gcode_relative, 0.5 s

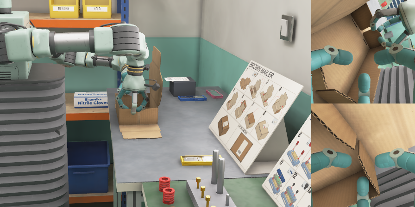R 473 -16 805, -6 1 -100, -90 -43 5, 35, tips 0 -26 133, 23 13 132, -21 12 132. L 514 181 843, 2 -95 -32, 0 -32 95, 34, tips 0 25 132, 21 -12 133, -23 -11 133. Base. Camera 214 -1596 1288, 21 94 -27, 98 -21 2

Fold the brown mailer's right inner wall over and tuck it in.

T1 G91 G1 X-5.1 Y-72.4 Z38.8 A3.2 B-3.3 C-0.1 S40.7
T1 M100 (thumb) 0.0 0.5 -1.2
T1 M100 (middle) 0.6 0.1 1.0
T2 G91 G1 X0.0 Y0.0 Z0.0 A0.0 B0.0 C0.0 S39.2
T2 M100 (middle) 2.0 -0.3 0.8
